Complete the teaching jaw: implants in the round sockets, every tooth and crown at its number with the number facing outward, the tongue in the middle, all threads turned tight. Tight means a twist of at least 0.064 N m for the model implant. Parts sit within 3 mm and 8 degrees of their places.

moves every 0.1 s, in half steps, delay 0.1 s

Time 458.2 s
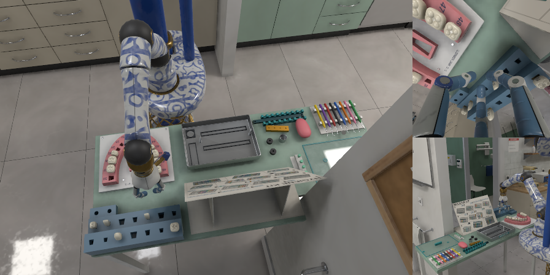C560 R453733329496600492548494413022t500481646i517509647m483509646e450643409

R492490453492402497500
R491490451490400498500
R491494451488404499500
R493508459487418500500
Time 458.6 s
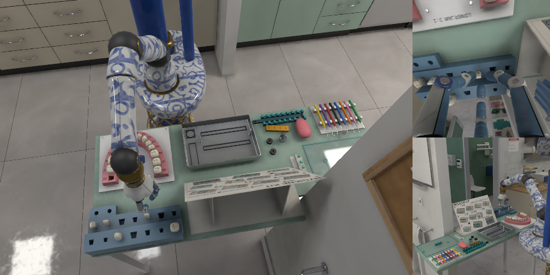C560 R451731318506599487595491470022t500481646i517509647m483509646e441650404

R494522470487432500500
R496530484491456500500
R499530494494476501500
R502520499497488499500
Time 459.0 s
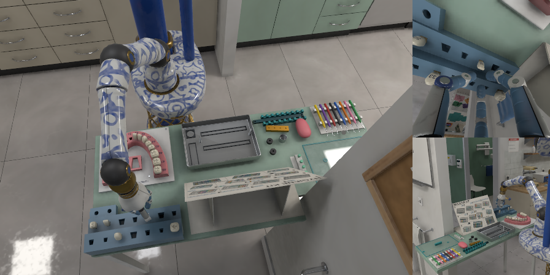C560 R450736312512598484599490514022t500481646i517509647m483509646e437654400

R500510500
R498504501
hold
hold
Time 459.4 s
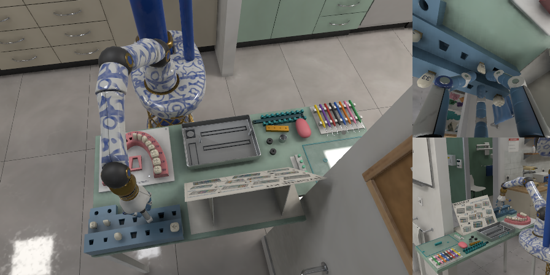C560 R450738312513598484598490518022t500481646i517509647m483509646e436655400

hold
R501512502499502503500
R501522502
R500528500
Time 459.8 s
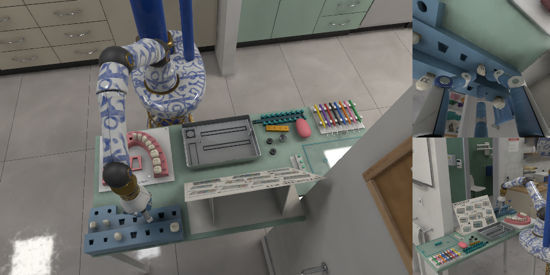C560 R450740312511598484598491517022t500481646i517509647m483509646e436655400

R500532500
R500526500
R501516502
R500508500
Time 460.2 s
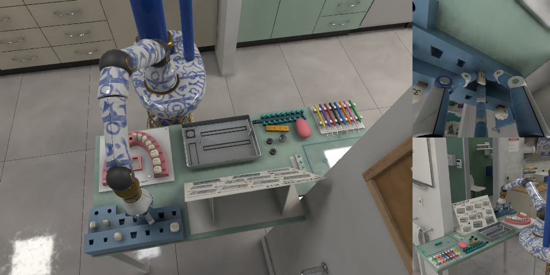C560 R450746312512598484598491517022t500481646i517509647m483509646e436657399

hold
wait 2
Rt500504500i496498500m504498500
hold
Rt500504500i495498500m504498500
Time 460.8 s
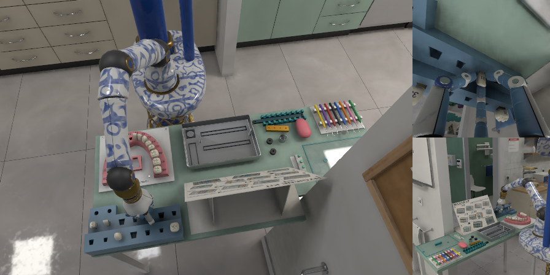C560 R450746312512598484598491517019t500483646i515508647m485509646e436657398

Rt500504500i495498500m504498500
Rt500504500i495497500m504498500
Rt500501500i498499499m501499499
Rt500504498i493496496m507496496
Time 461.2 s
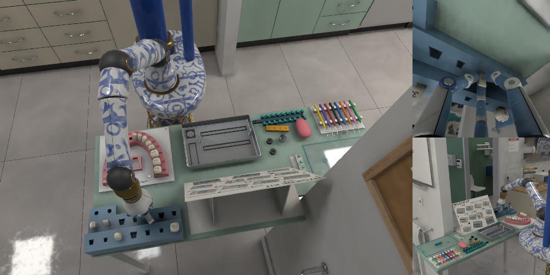C560 R450746312512598483598491517013t500486647i512507648m487507647e436657398

Rt500508495i488493492m512493493
Rt500510494i486492491m514492492
Rt500509495
R500496500m513493492
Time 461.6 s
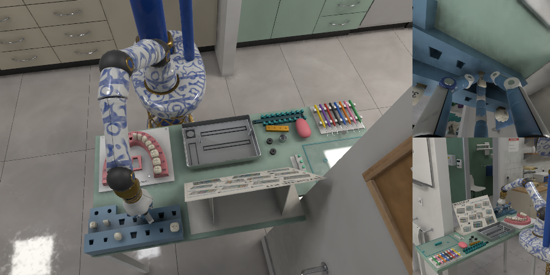C560 R450746312512598484598491517010t500487646i511506646m488506646e436657398

R500488500
R500480500
R500476500
R500470500
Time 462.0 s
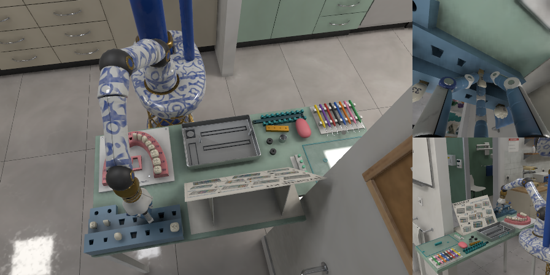C560 R450743312511598483598491517010t500487646i511506646m488506646e436656399

R500462500
R497454508500498500500
R493448522
R485454546500496500500
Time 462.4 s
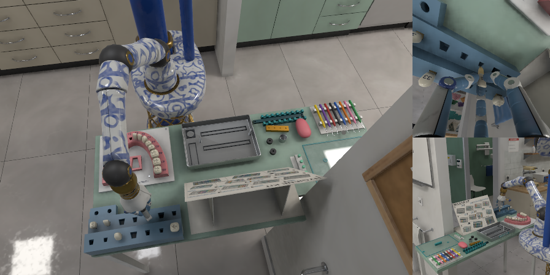C560 R450734313512598483598491517010t500487646i511506646m488506646e436651403

R475470580502494499500
R469484603502494499500
R466490609502494499500
R468492608503492501500
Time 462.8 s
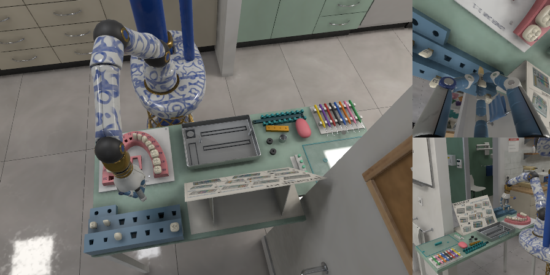C560 R444728331512598483597491521010t500487646i511506646m488506646e433637420

R467492611503492501500
R469492610502492499500
R466492609502492499500
R467492607503492501500
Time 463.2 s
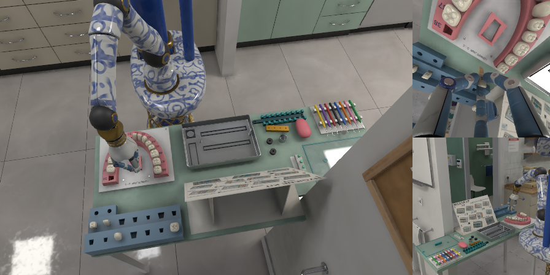C560 R437727355513598484596492527010t500487646i511506646m488506646e436627440

R468494608503492501500
R468494608504492498500
R466494609504492498500
R472508591503494501500
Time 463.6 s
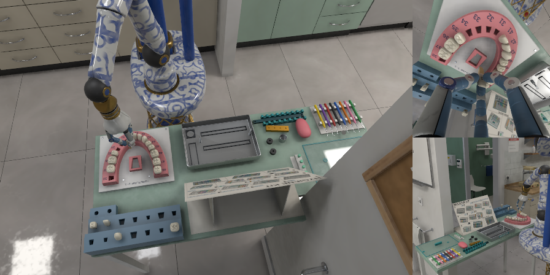C560 R429725379514598485594492532010t500487646i511506646m488506646e447623456

R482536561503496501500
R488552533502496499500
R496550513i486494493m513494493
R500538504
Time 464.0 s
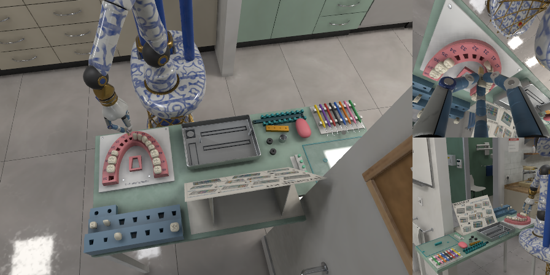C560 R425733391515598486593491535010t500487646i511506646m488506646e446623456

R500522500
R499508498
hold
hold
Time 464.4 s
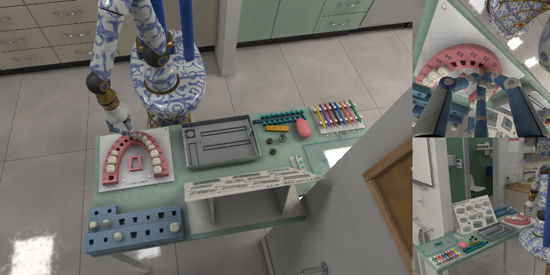C560 R425738391514598486593491535010t500487645i511506647m488507646e444623455

hold
R500500500501502497500
R498504501504504491500
R497508499504504489500
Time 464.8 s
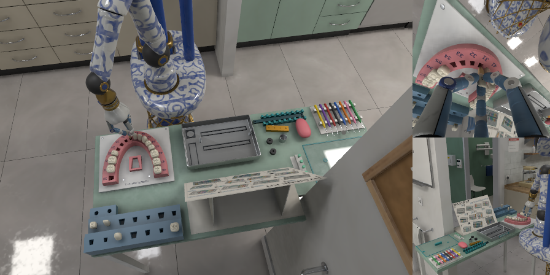C560 R425738391517598488593488534010t500487645i511506647m488507646e442623454

R497510499
R500510500
R500510500
R500510500
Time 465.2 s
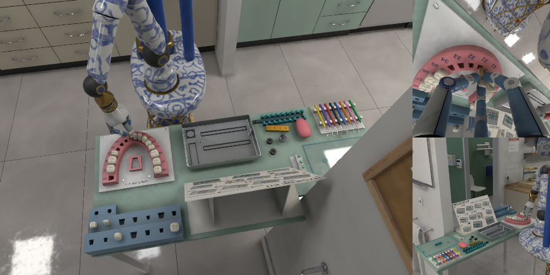C560 R425741391519597488593486533010t500487645i511506647m488507646e440624452

R500510500
R500510500
R500512500i485494492
R500512500
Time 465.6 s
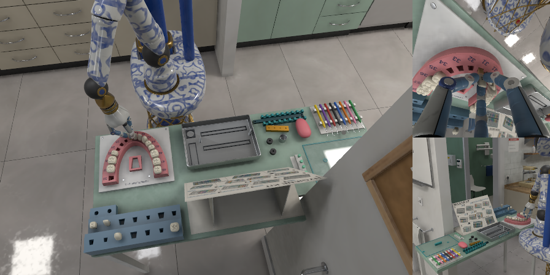C560 R425743391519597488593486533010t500487645i511506647m488507646e438625450

R500510500
R500510500
R500512500
R500512500
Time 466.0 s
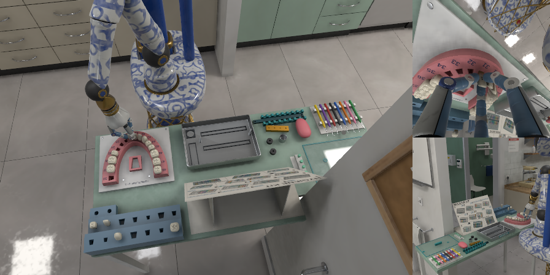C560 R424746391519597488593486533010t500487645i511506647m488507646e436625449

R500508500
R500504500
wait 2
Rt500505498i491497495m508496496
Rt500501499i498499499m501499499
Rt500499500i501500500m499500500
Rt500498500i501501500m499501500
Rt500498500i502501500m499501500
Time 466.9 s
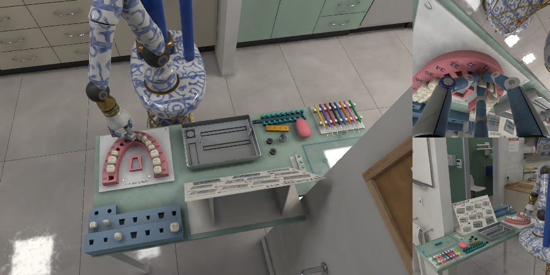C560 R424747391519597488593486533014t500485646i513507647m487507646e436625448

Rt500498500i502501500m498501500
Rt500497500i503502500m497502500
Rt500499500
Rt500498500i503502500
Rt500498501m499501500
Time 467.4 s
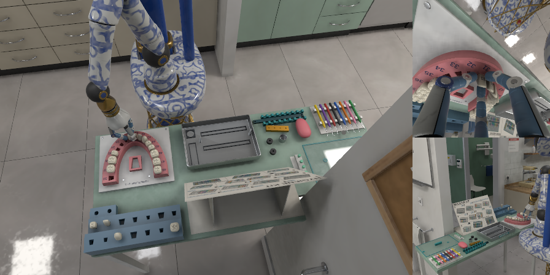C560 R424747391519597488593486533020t500483646i516509647m484509646e435625448

R500494500
R500480500
R501462497502506499500
R500444491505522497500
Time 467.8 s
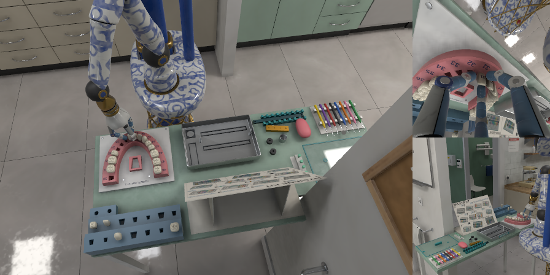C560 R424744391519597488594485532023t500481647i517510647m483510646e439624451

R498442474509544495500
R492462445513570495500
R491480424516588492500
R491490420516592492500
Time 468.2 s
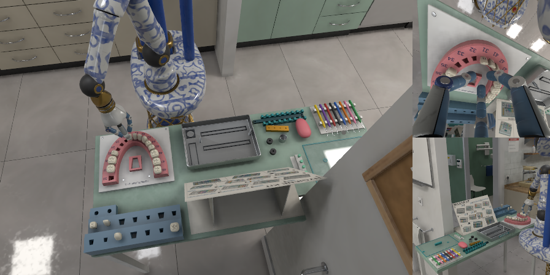C560 R424734383517598488598482491023t500481647i517510647m483510646e439625449

R493494425516594492500
R493496429514594493500e474516457
R492498432512596494500
R492498435512596492500
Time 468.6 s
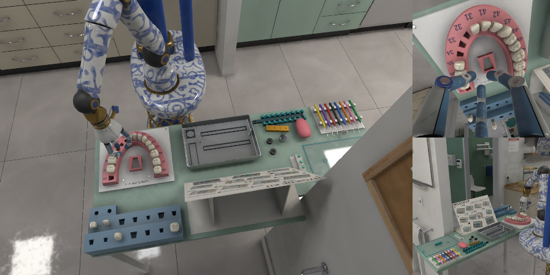C560 R422732366514598488566482427023t500481647i517510647m483510646e434628438

R495496437512596492500
R493496438510596493500
R494496440508594494500
R494498440508594494500
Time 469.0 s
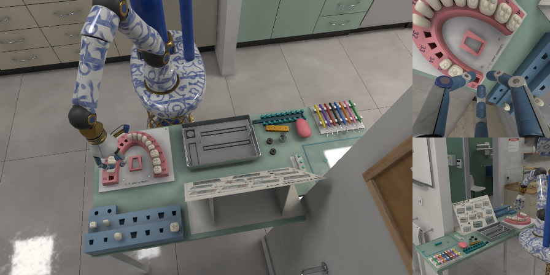C560 R421732352511599488499488401023t500481647i517510647m483510646e434633428

R493498438507596492500
R493496438507594492500
R493496438507594492500
R494496436505596493500
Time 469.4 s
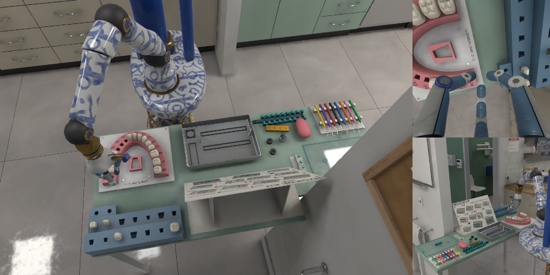C560 R420731338508599487433496426023t500481647i517510647m483510646e437639417

R493496434505596493500
R492496432504596491500
R491498429503594492500
R491498421501596493500
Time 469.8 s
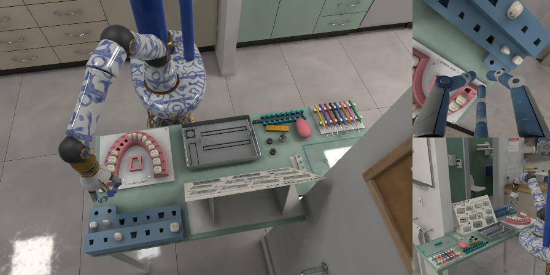C560 R418730323505599487401504490023t500481647i517510647m483510646e440649405

R493502425501590493500
R493516438502576495500
R493530456500558496500
R495534478498538496500
